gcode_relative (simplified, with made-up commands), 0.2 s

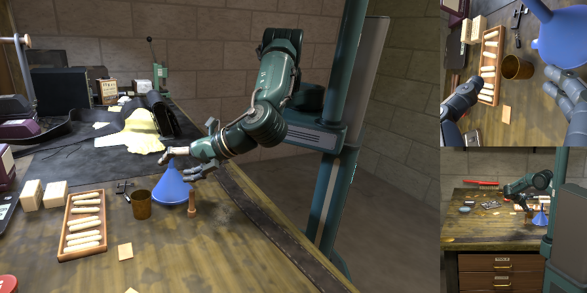R 180 566 127, 80 13 -59, -36 -68 -64, 59, tips 0 -37 122, 10 36 123, -10 36 123. Camera -163 968 414, 46 -79 -40, -85 -52 4

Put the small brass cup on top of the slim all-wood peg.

G91 G1 X5.4 Y2.7 Z-1.0 A5.2 B5.1 C-3.5 S59.6
